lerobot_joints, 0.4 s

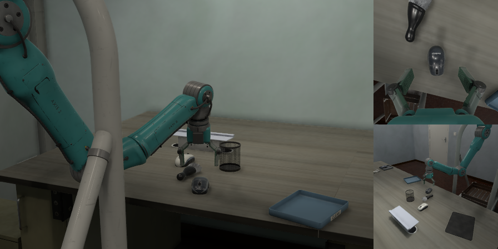R joints 28 25 92 5 -112 -41, 854 -271 80, 12 3 -99, 26 -97 0, 96. Camera -604 -766 588, 91 33 -24, 34 -94 -2
{"j1.pos": 27.9, "j2.pos": 24.8, "j3.pos": 92.1, "j4.pos": 5.2, "j5.pos": -111.6, "j6.pos": -40.9, "grip.pos": 100}

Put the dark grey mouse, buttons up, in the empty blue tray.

{"j1.pos": 28.1, "j2.pos": 23.7, "j3.pos": 89.3, "j4.pos": 5.1, "j5.pos": -107.9, "j6.pos": -41.4, "grip.pos": 84}
